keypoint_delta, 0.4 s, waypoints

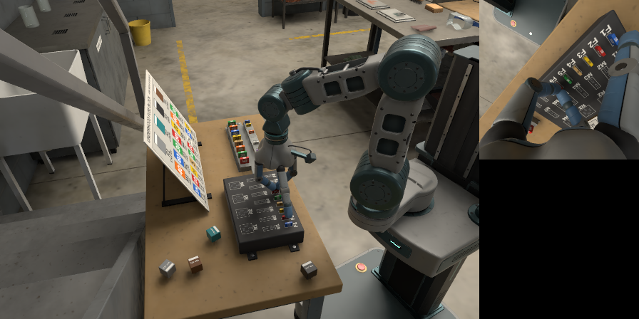R 67 668 725, 0 100 0, -98 0 -19, 0, tips 0 -9 155, 122 0 140, 0 7 153, -122 0 140. Base. Camera 745, -3 62 79, 100 5 0

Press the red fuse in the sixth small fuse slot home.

R500510500500499500500499500t500501499i497500503m500497499r503500503
